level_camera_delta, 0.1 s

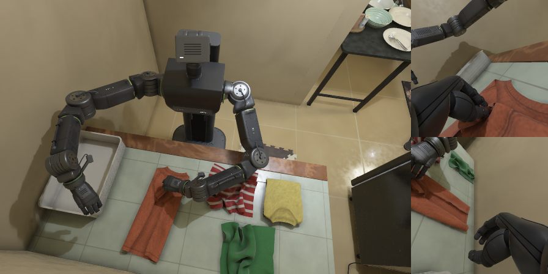R -384 847 166, -17 97 -18, 73 0 -69, 20, tips 13 23 105, 18 56 105, 3 55 105, -11 56 102, -23 58 91. L -142 1011 288, -34 94 11, 86 35 -36, 0, tips 13 -33 105, 18 -44 106, 3 -42 106, -11 -38 102, -23 -40 92. Base. Camera 1909, 2 89 46, 100 -2 0

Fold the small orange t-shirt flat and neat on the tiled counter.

R500500500500500500501t500500500r500499500l500500500 L503503500500502501500t502474488i498515494m500507496r500499500l500499500 B500500500
